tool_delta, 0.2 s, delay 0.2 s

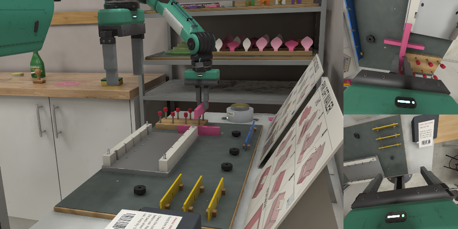R -93 107 740, 0 100 0, -31 0 -95, 110. L 94 301 1258, 1 100 0, -95 0 32, 11. Base. Camera 1231, -1 25 97, 100 4 0

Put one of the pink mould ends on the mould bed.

R500500500 L531530500499500448489 B500500500
